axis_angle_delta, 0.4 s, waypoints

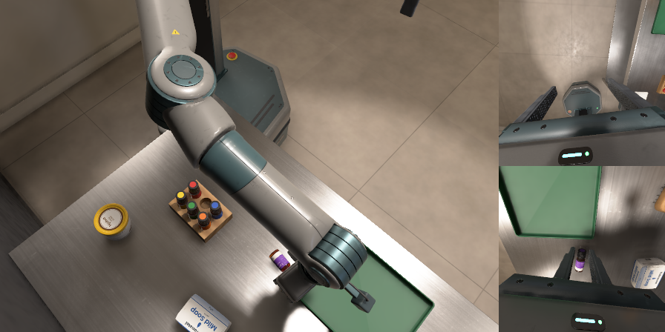R 660 -607 30, -17 5 -98, -30 -95 0, 34. L 598 -79 324, 0 0 -100, 0 -100 0, 128. Camera 696 -818 841, -27 40 -88, 83 56 0

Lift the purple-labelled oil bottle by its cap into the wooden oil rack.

right position: 0.0 0.0 -1.4; rotation: -0.47 -0.83 0.31 0.1
left position: 0.0 0.0 0.0; rotation: -0.63 -0.78 -0.06 0.1
